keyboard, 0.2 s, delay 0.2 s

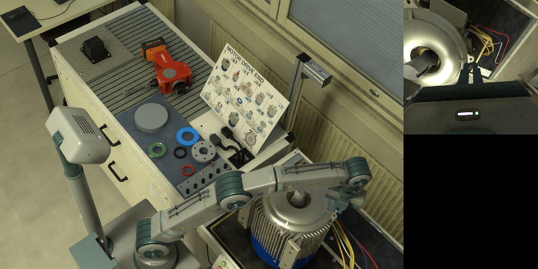R 462 1410 741, 0 100 0, 92 0 -39, 9. Base. Camera 1798, 1 81 59, 100 -2 0

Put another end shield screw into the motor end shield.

> f10 w1 x8
